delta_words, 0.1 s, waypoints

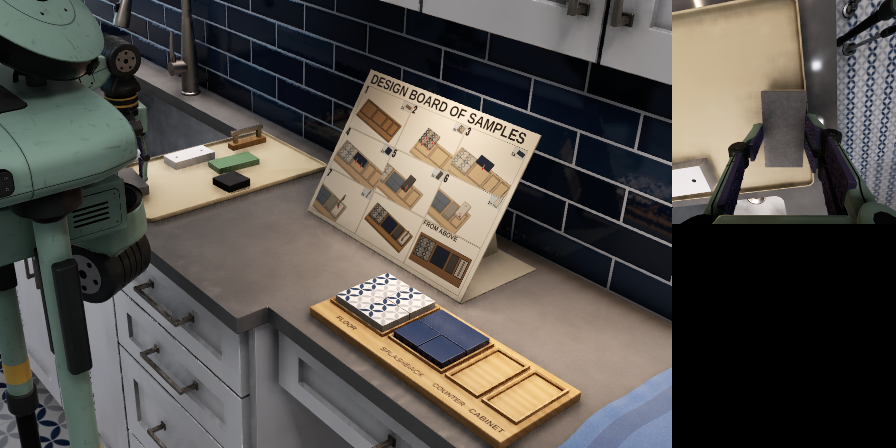R -401 726 1599, 0 100 0, -86 0 -51, 49. Base. Camera 1681, 1 46 89, 100 -3 0

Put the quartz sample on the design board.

R right 4 up 17 near 4 tipaway 0 close 10 B500500500
